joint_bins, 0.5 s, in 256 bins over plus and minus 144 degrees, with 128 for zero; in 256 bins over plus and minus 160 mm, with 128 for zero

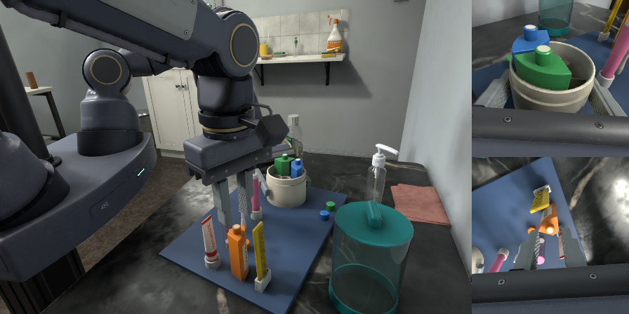R joints 23 46 49 106 121 -66 96, 445 -137 130, 0 0 -100, -65 -76 0, 28. L joints 29 64 9 101 83 49 9, 513 92 42, 42 -87 -26, -90 -44 0, 89. Torso joints 416. Base. Camera 526 -465 365, -20 89 -41, 98 18 -8

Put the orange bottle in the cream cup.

128 128 128 128 128 128 128 64 128 128 128 128 128 128 128 188 128 128 128 128
